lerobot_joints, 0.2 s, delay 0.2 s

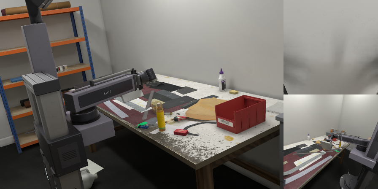R joints -12 5 8 65 -90 2, 484 324 181, -19 89 -42, 98 20 -3, 126, tips 18 -91 135, 18 90 136, -18 90 136, -18 -92 135. Torso joints 676. Camera -327 -1371 667, 45 85 -28, 85 -50 -14
{"j1.pos": -12.4, "j2.pos": 4.9, "j3.pos": 7.6, "j4.pos": 65.1, "j5.pos": -89.9, "j6.pos": 2.1, "grip.pos": 100, "thumb_x.pos": 18.1, "thumb_y.pos": -91.3, "thumb_z.pos": 134.7, "index_x.pos": 18.4, "index_y.pos": 90.1, "index_z.pos": 135.8, "middle_x.pos": -18.4, "middle_y.pos": 90.3, "middle_z.pos": 135.6, "ring_x.pos": -18.4, "ring_y.pos": -91.6, "ring_z.pos": 134.9, "t1.pos": 675.8}

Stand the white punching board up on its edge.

{"j1.pos": -11.0, "j2.pos": 4.1, "j3.pos": 6.7, "j4.pos": 81.7, "j5.pos": -93.2, "j6.pos": 0.2, "grip.pos": 100, "thumb_x.pos": 18.4, "thumb_y.pos": -64.2, "thumb_z.pos": 145.6, "index_x.pos": 18.4, "index_y.pos": 51.0, "index_z.pos": 148.8, "middle_x.pos": -18.4, "middle_y.pos": 47.2, "middle_z.pos": 148.7, "ring_x.pos": -18.4, "ring_y.pos": -45.8, "ring_z.pos": 148.8, "t1.pos": 676.0}
